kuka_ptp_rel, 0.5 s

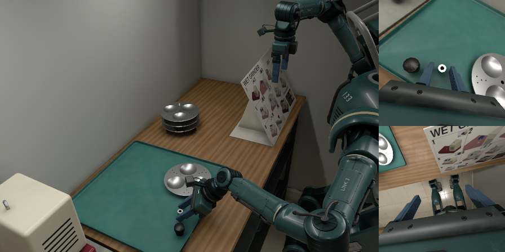R joints 136 17 -96 91 -45 97 -105, 352 -16 326, 0 0 -100, 0 -100 0, 110. L joints 29 82 -42 111 -142 55 65, 500 470 26, 66 26 -71, 37 -93 0, 38. Torso joints 253. Base. Camera 113 1049 809, 42 -72 -55, -88 -48 -5

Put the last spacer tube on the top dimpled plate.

L: PTP_REL {A1 0.09, A2 -0.03, A3 0.04, A4 -0.14, A5 0.44, A6 0.02, A7 -0.31}
L: GRIP(0.3)
